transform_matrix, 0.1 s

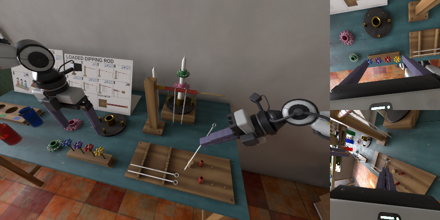R 448 -58 144, 0 70 -71, 15 -70 -70, 3. L 395 383 170, 0 0 -100, 0 -100 0, 128. Base. Camera 151 18 553, 71 16 -68, 22 -98 0
right matrix: 0.988 0.154 0.005 0.448 0.106 -0.702 0.704 -0.058 0.112 -0.695 -0.710 0.144; gripper: 0.003
left matrix: 1.000 0.002 0.001 0.395 0.002 -1.000 -0.001 0.383 0.001 0.001 -1.000 0.170; gripper: 0.128
base: 0.000 0.000 0.000

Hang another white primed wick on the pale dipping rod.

right matrix: 0.833 0.553 0.007 0.464 0.389 -0.595 0.704 -0.093 0.393 -0.584 -0.711 0.156; gripper: 0.000
left matrix: 1.000 0.001 0.001 0.395 0.001 -1.000 0.000 0.383 0.001 0.000 -1.000 0.170
